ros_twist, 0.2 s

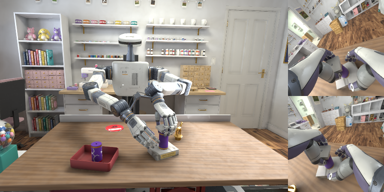R 739 122 81, -7 74 -66, 99 11 1, 74, tips 15 2 125, 21 91 126, 4 91 125, -13 92 122, -28 93 108. L 744 162 109, 16 2 -99, -89 -42 -15, 38, tips 15 -20 124, 22 -72 125, 4 -74 125, -12 -74 121, -28 -70 109. Base. Camera 1500 23 439, -98 6 -21, 6 100 2

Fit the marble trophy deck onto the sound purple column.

right_twist: {linear: {x: 0.000, y: 0.000, z: 0.000}, angular: {x: 0.00, y: 0.00, z: 0.00}}
right_gripper: {position: 0.074}
right_thumb: {thumb_x: 0.000, thumb_y: 0.000, thumb_z: 0.000}
right_index: {index_x: 0.000, index_y: 0.000, index_z: 0.000}
right_middle: {middle_x: 0.000, middle_y: 0.000, middle_z: 0.000}
right_ring: {ring_x: 0.000, ring_y: 0.000, ring_z: 0.000}
right_little: {little_x: 0.000, little_y: 0.000, little_z: 0.000}
left_twist: {linear: {x: 0.001, y: -0.001, z: 0.002}, angular: {x: 0.02, y: -0.03, z: 0.00}}
left_gripper: {position: 0.023}
left_thumb: {thumb_x: 0.000, thumb_y: 0.016, thumb_z: 0.005}
left_index: {index_x: -0.003, index_y: -0.008, index_z: 0.004}
left_middle: {middle_x: -0.005, middle_y: -0.002, middle_z: 0.001}
left_ring: {ring_x: 0.000, ring_y: 0.000, ring_z: 0.000}
left_little: {little_x: 0.000, little_y: 0.000, little_z: 0.000}
cmd_vel: {linear: {x: 0.000, y: 0.000}, angular: {z: 0.00}}
